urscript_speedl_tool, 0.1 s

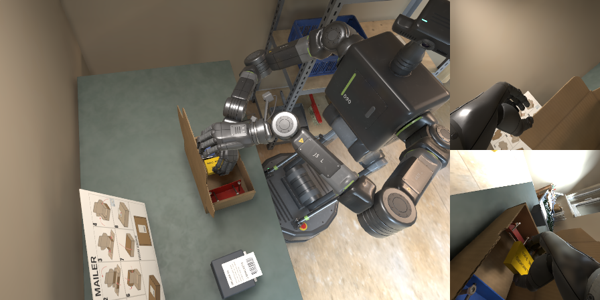R 76 1074 501, -45 88 -16, 34 0 -94, 50, tips 16 14 124, 21 80 126, 4 79 126, -13 74 121, -28 76 109. L 26 778 418, -48 87 -4, 87 48 5, 20, tips 15 -29 124, 21 -64 125, 4 -64 126, -12 -64 122, -27 -67 109. Base. Camera 1960, 8 88 46, 100 -9 0

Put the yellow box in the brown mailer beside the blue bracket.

speedl(in_tool([0.062, 0.000, 0.111, 0.00, 0.00, 0.00]), a=5) # right
rq_move(161) # right
set_thumb([0.000, 0.000, 0.000]) # right
set_index([0.000, 0.000, 0.000]) # right
set_middle([0.000, 0.000, 0.000]) # right
set_ring([0.000, 0.000, 0.000]) # right
set_little([0.000, 0.000, 0.000]) # right
speedl(in_tool([0.000, 0.000, 0.000, 0.00, 0.00, 0.00]), a=5) # left
rq_move(201) # left
set_thumb([0.000, 0.000, 0.000]) # left
set_index([0.000, 0.000, 0.000]) # left
set_middle([0.000, 0.000, 0.000]) # left
set_ring([0.000, 0.000, 0.000]) # left
set_little([0.000, 0.000, 0.000]) # left
set_base([0.000, 0.000, 0.00])
